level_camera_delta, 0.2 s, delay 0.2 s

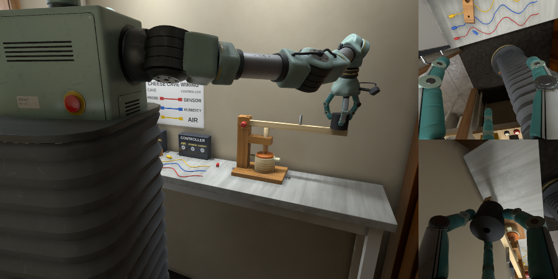R 475 185 912, 6 98 18, -98 9 -20, 55, tips 0 -35 147, 31 19 147, -30 17 147. L -364 79 1022, 0 100 0, 98 0 -18, 142, tips 0 82 147, 71 -41 147, -71 -41 147. Base. Camera 1296, 0 28 96, 100 1 0

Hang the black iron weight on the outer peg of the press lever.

R500485500500500500520t500490500i509504500m490505500 L501500500500500500500 B500500500
